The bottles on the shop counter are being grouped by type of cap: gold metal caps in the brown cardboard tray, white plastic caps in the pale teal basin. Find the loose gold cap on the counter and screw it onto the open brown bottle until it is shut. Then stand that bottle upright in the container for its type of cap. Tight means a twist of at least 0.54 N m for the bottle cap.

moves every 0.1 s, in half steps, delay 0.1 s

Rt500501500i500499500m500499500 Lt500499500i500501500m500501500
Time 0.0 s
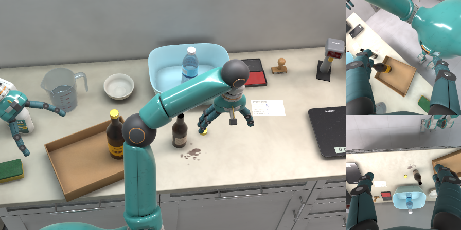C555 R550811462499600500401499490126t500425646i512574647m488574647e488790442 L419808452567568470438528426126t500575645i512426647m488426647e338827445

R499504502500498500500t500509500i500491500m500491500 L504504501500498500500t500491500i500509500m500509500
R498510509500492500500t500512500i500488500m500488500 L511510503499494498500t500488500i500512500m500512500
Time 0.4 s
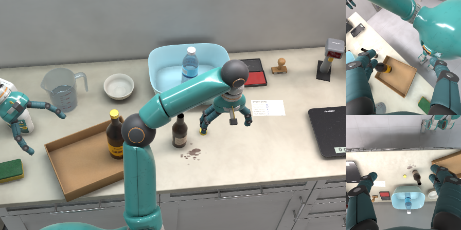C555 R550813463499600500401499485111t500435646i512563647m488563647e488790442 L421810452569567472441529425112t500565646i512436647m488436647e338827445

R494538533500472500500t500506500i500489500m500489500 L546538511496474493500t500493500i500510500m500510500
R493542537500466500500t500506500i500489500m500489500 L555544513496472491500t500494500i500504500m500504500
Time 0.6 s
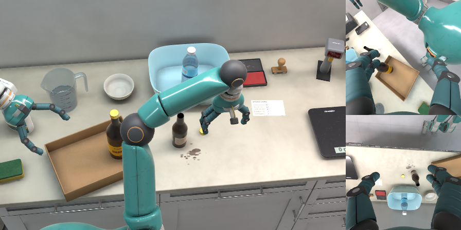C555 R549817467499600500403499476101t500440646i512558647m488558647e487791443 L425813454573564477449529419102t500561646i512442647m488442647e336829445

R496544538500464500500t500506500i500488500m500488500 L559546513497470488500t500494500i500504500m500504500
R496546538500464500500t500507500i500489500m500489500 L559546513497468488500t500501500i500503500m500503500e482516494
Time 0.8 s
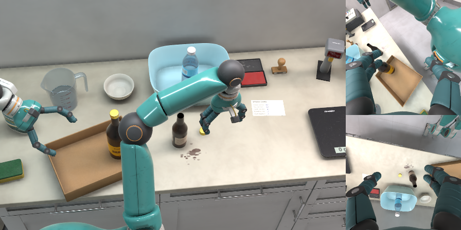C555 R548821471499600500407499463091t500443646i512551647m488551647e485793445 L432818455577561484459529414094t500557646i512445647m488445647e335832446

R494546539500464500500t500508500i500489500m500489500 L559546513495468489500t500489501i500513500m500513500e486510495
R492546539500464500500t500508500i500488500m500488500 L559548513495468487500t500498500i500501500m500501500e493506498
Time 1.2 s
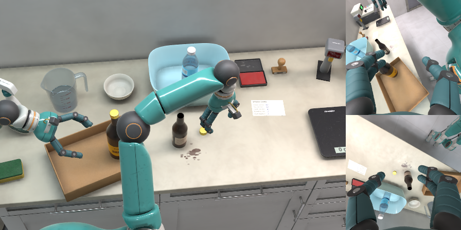C555 R547832479499600499421499439068t500452646i512537647m488537647e484796448 L445829459584554502483529406082t500551647i512452647m488452647e333835445

R494546539502464499500t500509500i500496500m500496500 L561546513495468489500
R494546539500464500500t500511500 L561546513495468489500
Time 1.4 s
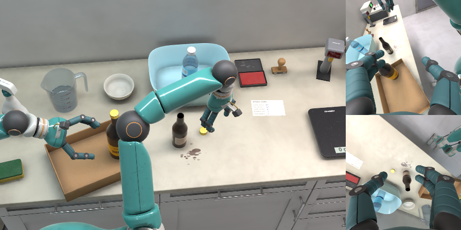C555 R546836484499600500430500429059t500457646i512534647m488534647e483797449 L452834461585551511496528404083t500551646i512451647m488451647e333834445

R494546539500464500500t500504499i500494499m500494499e503510510 L561548513497468488500
R494546539500464500500t500513497i500488497m500488497 L561548513497468488500
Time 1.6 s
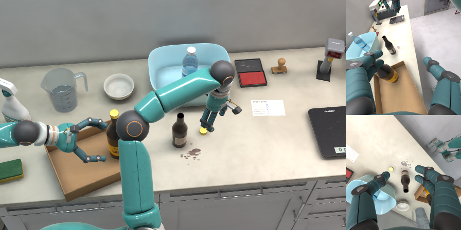C555 R546842488500600500440499420052t500464646i512532647m488532647e483799451 L458839462586548520508526404088t500553646i512448647m488448647e336833446

R494544539500466500500t500503499i500498499m500498499 L561546513495468489500
R496546538502466499500t500501501i500504501m500504501 L561546513495466487500
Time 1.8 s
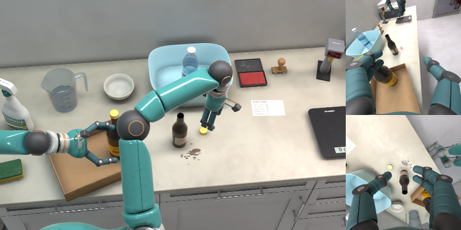C555 R545847492500600499452499412040t500469644i512526645m488526645e483800452 L465844464585544530520524405088t500553646i512448647m488448647e340831448

R495548536502464499500 L562546515495466487500
R495548536500464500500 L562544515496468486500
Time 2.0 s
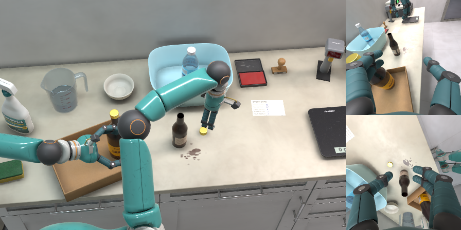C555 R544852496500600500464500407045t500468645i512529646m488529646e484802454 L472849465582542539533521408088t500553646i512448647m488448647e348833453

R495548534500464500500 L560544517497468488500
R495548534500464500500 L561546519495466489500
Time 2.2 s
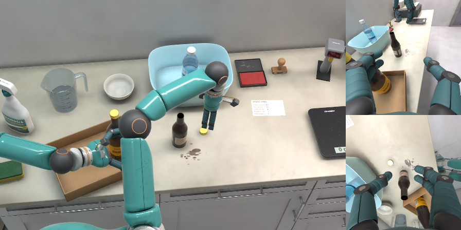C555 R544857500500600500477500403048t500467646i512531647m488531647e484804456 L479854467579539548544518412088t500553646i512448647m488448647e358838457

R494550533500464500500 L559546520495466489500
R496552532500464500500 L558546524497468488500
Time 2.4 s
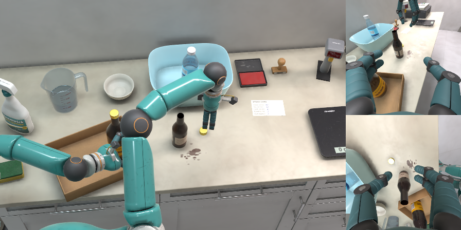C555 R543862504500600499491499400048t500467646i512532647m488532647e485806457 L485859470574537557556514418088t500553646i512448647m488448647e369843460

R495552530502464501500 L555546529497468488500
R495552528502466501500 L554546531497468488500
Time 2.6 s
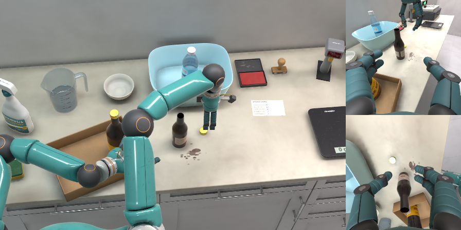C555 R543868508500600499505499400048t500467646i512532647m488532647e486809459 L491864473568534565566510425088t500553646i512448647m488448647e379848461

R494552526500466500500e509518512 L551546536497468488500
R496552526500464500500e511518512 L548546541495468489500e576524484
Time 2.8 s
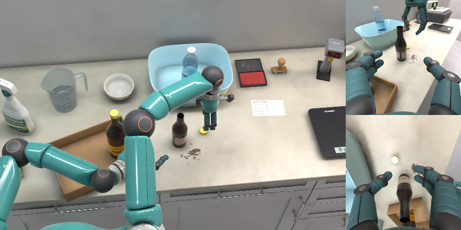C555 R542875512500600500521500402048t500467646i512532647m488532647e487812462 L498870478559532574577505436088t500553646i512448647m488448647e393855460

R496552526500466500500e506526515 L543542545496476491500e564496483
R496550524502468499500e499534519 L539538548498484494500e548476485
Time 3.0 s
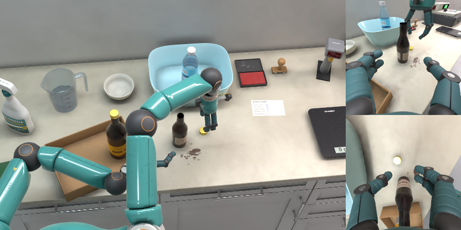C555 R542880514500600500531500405048t500467646i512532647m488532647e488813462 L502874482554532578582502443088t500553646i512448647m488448647e398856459

R497546519500474500500e496534517 L531534546e534474489
R498540515500484500500 L523528540e522476490
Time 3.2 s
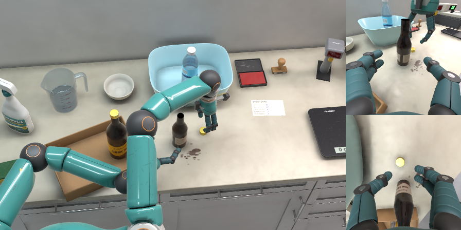C555 R541886517500600500544500410048t500467646i512532647m488532647e488819465 L507879488550531581585500447088t500553646i512448647m488448647e405852457

R497532513500492500500 L516518531500500500500e515488494
R498526509 L509512520e510500497
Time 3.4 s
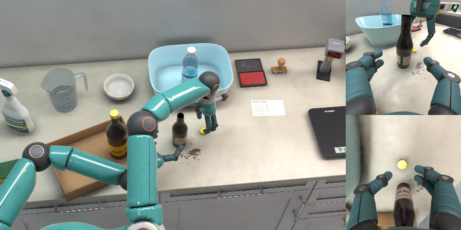C555 R541890518500600500547500412048t500467646i512532647m488532647e488821466 L509881492550530581585500447088t500553646i512448647m488448647e407850456

R500516506 L505508511e504504499
Le504502499
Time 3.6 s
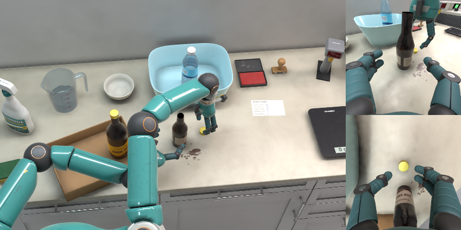C555 R541892519500600499547500412048t500467646i512532647m488532647e489822467 L509882493550531581585500447088t500553646i512448647m488448647e407851456

hold
hold
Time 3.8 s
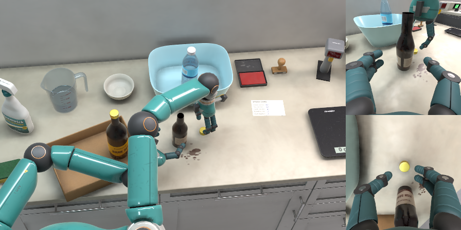C555 R541892519500600500547500412048t500467646i512532647m488532647e489823467 L509882493550531581585500447088t500553646i512448647m488448647e407851456

L500500500
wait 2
R500502500t500502500i500499500m500499500
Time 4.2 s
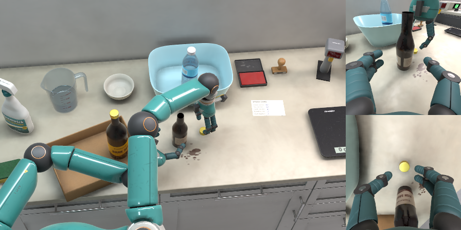C555 R541892519500600500547500412048t500467646i512532647m488532647e489823467 L509882493550531581585500447088t500553646i512448647m488448647e407851456

R500508500t500503499i500498499m500498499
R502518499t500507498i500494499m500494499e493514504
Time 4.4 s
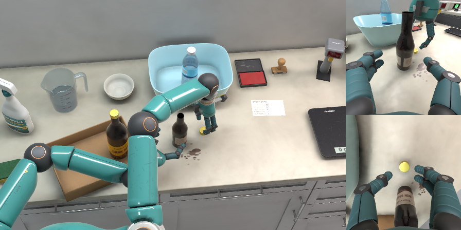C555 R541892519500600500547500412047t500468646i512531647m488531647e489823467 L509882493550531581585500447088t500553646i512448647m488448647e407851456

R502530499t500503500i500498500m500498500e488528509
R501536498t500507499i500495500m500495500e490530511
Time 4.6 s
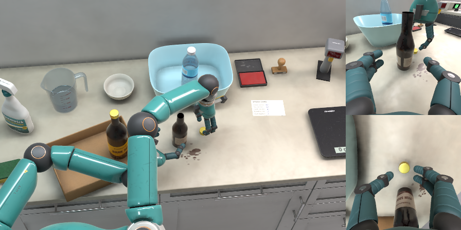C555 R541894519500600500547500412040t500471645i512529646m488529646e488824468 L509882493550531581585500447088t500553646i512448647m488448647e407851456

R501534498t500501500i500499500m500499500e496522507
R502526499t500502500i500497500m500497500e501512504
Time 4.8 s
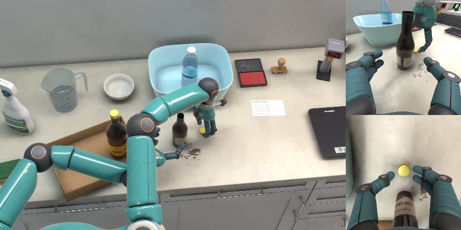C555 R541899519500600500547500412036t500474645i512527646m488527646e487827469 L509883493550531581585500447088t500553646i512448647m488448647e407851456

R500518500t500503501i500496500m500496500
R500510500
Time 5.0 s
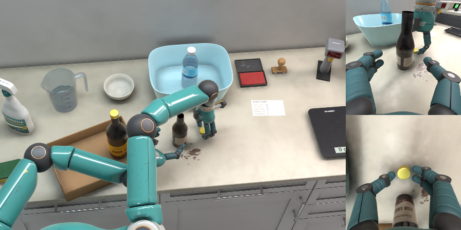C555 R541901519500600500547500412035t500474645i512526646m488526646e487829469 L509882493550531581585500447088t500553646i512448647m488448647e407851456

Rt500504500i500496500m500496500
Rt500505500i500496500m500496500
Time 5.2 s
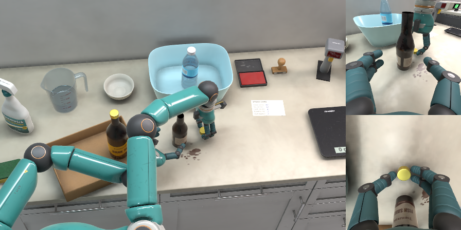C555 R541902519500600500547500412029t500477645i512523646m488523646e487829470 L509882493550531581585500447088t500553646i512448647m488448647e407851456

Rt500505500i500496500m500496500
Rt500504500i500496500m500496500
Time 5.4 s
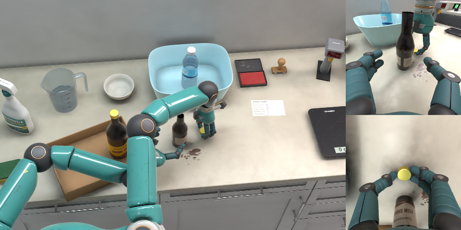C555 R541902519500600500547500412025t500479645i512521646m488521646e487829470 L509882493550531581585500447088t500553646i512448647m488448647e407851456

Rt500499500i500501500m500496500
Rt500504499i500498500m500498500
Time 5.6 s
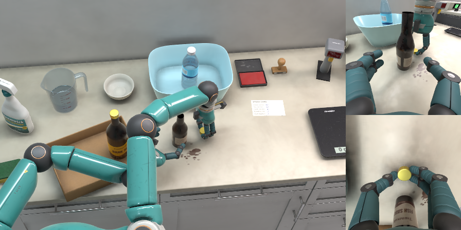C555 R541902519500600500547500412023t500480646i512521647m488520647e487829470 L509882493550531581585500447088t500553646i512448647m488448647e407851456

Rt500509496i500494498m500495498
Rt500514495i500491497m500493497
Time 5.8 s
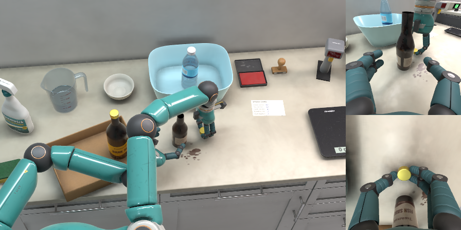C555 R541902519500600500547500412023t500480646i512521647m488519647e487829470 L509882493550531581585500447088t500553646i512448647m488448647e407851456

Rt500510497i500493498m500494498
Ri500492498m500493498
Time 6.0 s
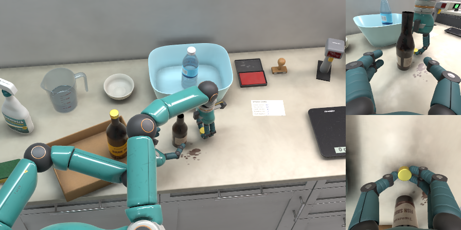C555 R541902519500600500547500412021t500482645i512520646m488519646e487829470 L509882493550531581585500447088t500553646i512448647m488448647e407851456

R500498500 L501500502t500493500i500503500m500503500
R498488499 L506502507t500492500i500509500m500509500
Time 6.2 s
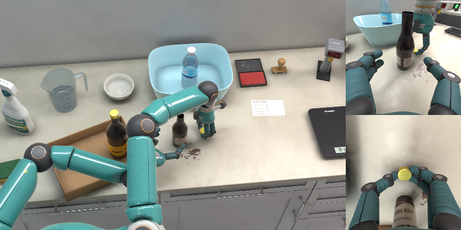C555 R541902519500600500547500412021t500482645i512520646m488519646e487829470 L509882494550531581585500447087t500552646i512448647m488448647e407851456

R497476497500498500500 L512504513i500504500m500504500
R495462495500492500500t500510496 L518506522t500498500i500504500m500504500
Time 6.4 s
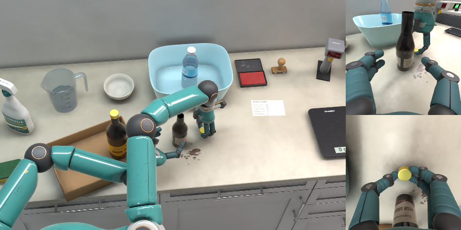C555 R541900519500600500547500412021t500482645i512520646m488519646e487829469 L510883494550531581585500447077t500547646i512453647m488453647e407851456

R493452496500486500500i500491497m500492498 L523510533i500503500m500503500e522504490
R491448496500476500500t500511496 L525512533e528496487
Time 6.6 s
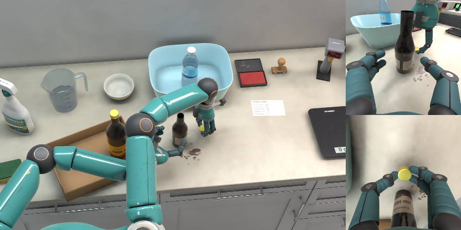C555 R540896518500600500551500414021t500482645i512520646m488519646e486827468 L512883497550531581585500447075t500546646i512454647m488454647e409852455

R491448496500468500500 L522510529t500498500e523486486
R492448494500466500500m500492497 L517508525t500499500i500502500m500502500e520492489
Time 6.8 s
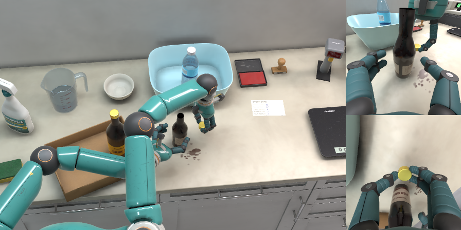C555 R539890518500600500559500419021t500482645i512520646m488519646e486823467 L515885501550531581585500447074t500547646i512456647m488456647e412852454

R492448494500466500500i500490497m500491497 L512506522t500491499i500507499m500507499
R492450494500464500500t500511496 L510506514t500498500i500501500m500501500
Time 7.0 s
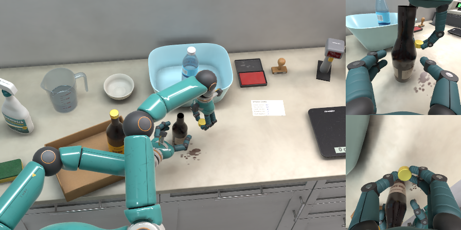C555 R538884517500600500569500428020t500482645i512520646m488519646e485819465 L517885504550531581585500447071t500545646i512457647m488457647e414851452

R492450494500464500500 L506504509t500490499i500507499m500507499
R490448494500464500500 Lt500497500i500503500m500503500
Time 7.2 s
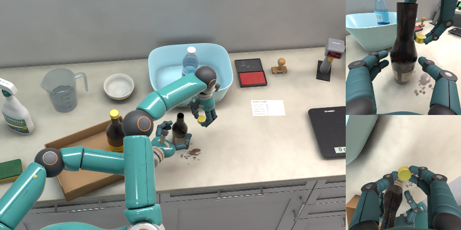C555 R537879516500600500579500438020t500482645i512520646m488519646e485816464 L518886505550531581585500447065t500542645i512460647m488460647e416852452

R490448494500464500500e497480488 Lt500495500i500505500m500505500
R490448494498466501500e494490491 Lt500495500i500505500m500505500
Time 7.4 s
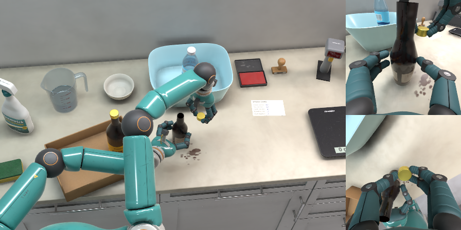C555 R536873515500600500586500449020t500482645i512520646m488519646e485813462 L518886505550531581585500447058t500538645i512463646m488463646e416852452

R488450493498466501500 Li500505500m500505500
R485452491500464500500 Lt500495500i500505500m500505500
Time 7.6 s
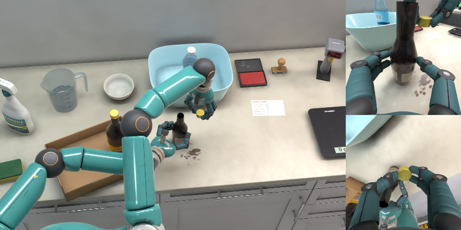C555 R535868515500600500592500461020t500482645i512520646m488519646e484811461 L518886505550531581585500447053t500535645i512465646m488465646e416852452

R482452488500464500500e488480485 Lt500501500i500500501m500505500
R479454485500466500500e480486489 Lt500491498i500506499m500506499
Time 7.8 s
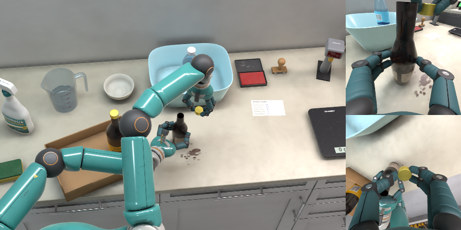C555 R534862513500600500597500474020t500482645i512520646m488519646e484809459 L518886505550531581585500447051t500534645i512466647m488467647e416852452

R475458484500466500500e479482485 Lt500478494i500517496m500516496
R470464481500464500500 Lt500467488i500525493m500524493
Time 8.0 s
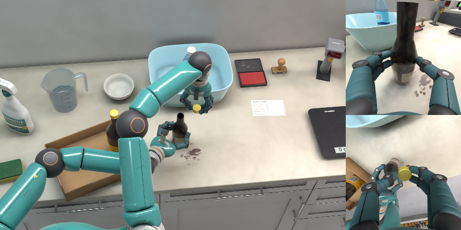C555 R531856511500600500600500490020t500482645i512520646m488519646e480806456 L518886505550531581585500447048t500533645i512467646m488468646e416852452

R467470478498464501500 Lt500467488i500525493m500525493
R465480476498468501500 Lt500466487i500527492m500527492
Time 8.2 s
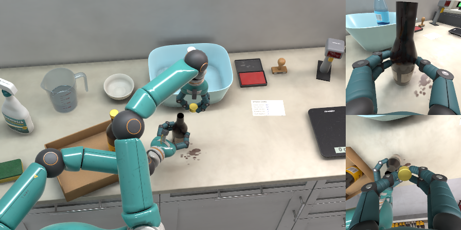C555 R528853509500600500600500501020t500482645i512520646m488519646e479804455 L518886505550531581585500447047t500532645i512468646m488468646e416852452

R465492476500472500500e460490480
R470500479500476500500e460502488
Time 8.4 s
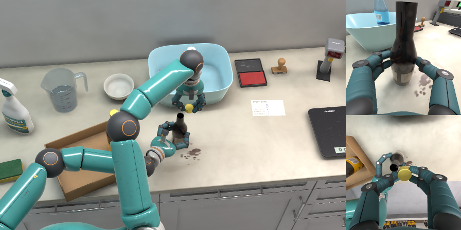C555 R524852507500600500599500513020t500482645i512520646m488519646e476802452 L518886505550531581585500447047t500532645i512468646m488468646e416852452

R475502484500480500500e469502492
R483504490500486500500
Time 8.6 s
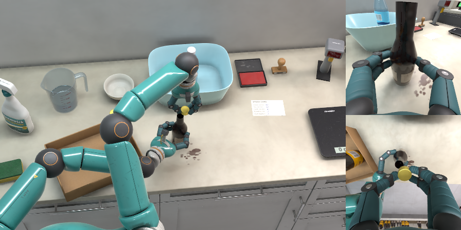C555 R521852504500600500598500521020t500482645i512520646m488519646e471802451 L518886505550531581585500447047t500532645i512468646m488468646e416852452

R490502494500492500500
R495504497498496501500
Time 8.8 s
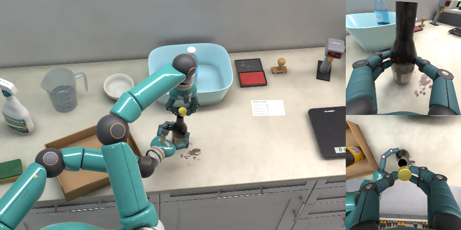C555 R519852503500600500596500527020t500482645i512520646m488519646e468802449 L518886505550531581585500447047t500532645i512468646m488468646e416852452

hold
hold
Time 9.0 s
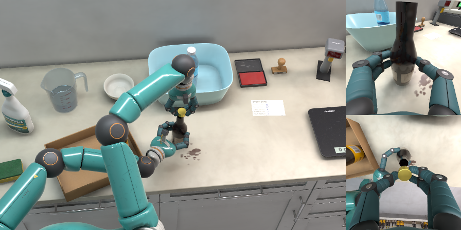C555 R519852503500600500596500527020t500482645i512520646m488519646e468802449 L518886505550531581585500447047t500532645i512468646m488468646e416852452

hold
hold
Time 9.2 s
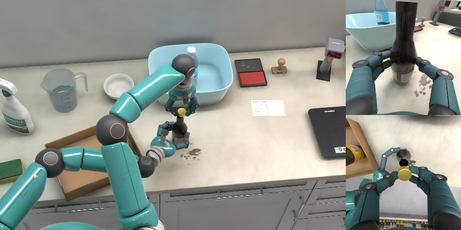C555 R519853503500600500596500527020t500482645i512520646m488519646e468802449 L518886505550531581585500447047t500532645i512468646m488468646e416852452

hold
hold
R499506504
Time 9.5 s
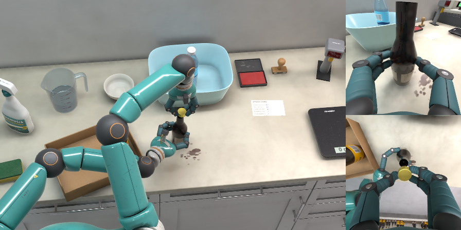C555 R519853503500600500596500527020t500482645i512520646m488519646e468802449 L518886505550531581585500447047t500532645i512468646m488468646e416852452

R497514511
R495524514
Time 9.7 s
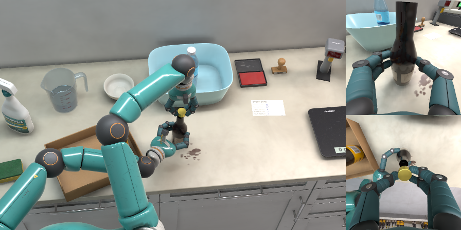C555 R519853504500600499596500527020t500482645i512520646m488519646e468802450 L518886505550531581585500447047t500532645i512468646m488468646e416852452

R497526511
R498522507
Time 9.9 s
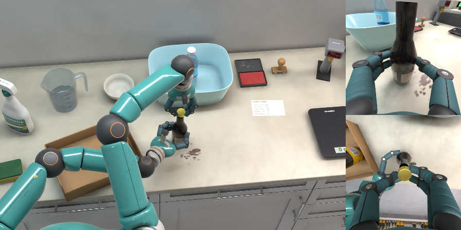C555 R518856506500600499596500527020t500482645i512520646m488519646e468803451 L518886505550531581585500447047t500532645i512468646m488468646e416852452

R499516502
R498512501
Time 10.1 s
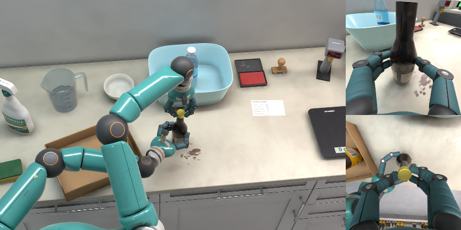C555 R518859506500600499596500527020t500482645i512520646m488519646e468805452 L518886505550531581585500447047t500532645i512468646m488468646e416852452

R499512498
R499512498
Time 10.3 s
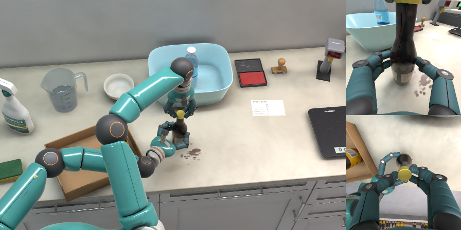C555 R518860506500600499596500527020t500482645i512520646m488519646e468805452 L518886505550531581585500447047t500532645i512468646m488468646e416852452

R500510500
hold
